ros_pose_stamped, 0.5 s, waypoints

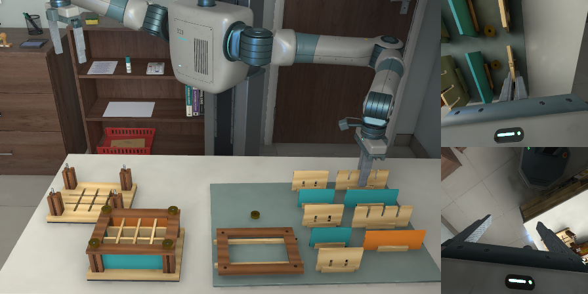R 453 -270 311, 0 0 -100, 0 100 0, 128. L 115 685 38, -1 0 -100, -75 -67 0, 5. Base. Camera 1204 1005 801, -66 -53 -52, -63 77 1
right_pose: {position: {x: 0.4527, y: -0.2699, z: 0.3107}, orientation: {x: 0.000, y: -1.000, z: 0.000, w: 0.001}}
right_gripper: {position: 0.1280}
left_pose: {position: {x: 0.1154, y: 0.6849, z: 0.0383}, orientation: {x: 0.913, y: -0.409, z: -0.005, w: 0.000}}
left_gripper: {position: 0.0055}
base: {forward: 0.0000, left: 0.0000, turn_left: 0.000}

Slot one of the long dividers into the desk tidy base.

right_pose: {position: {x: 0.4527, y: -0.2703, z: 0.3105}, orientation: {x: -0.001, y: -1.000, z: 0.000, w: 0.001}}
left_pose: {position: {x: 0.1153, y: 0.6855, z: 0.0599}, orientation: {x: 0.912, y: -0.411, z: -0.004, w: 0.005}}
left_gripper: {position: 0.0000}
base: {forward: 0.0004, left: -0.0002, turn_left: 0.000}
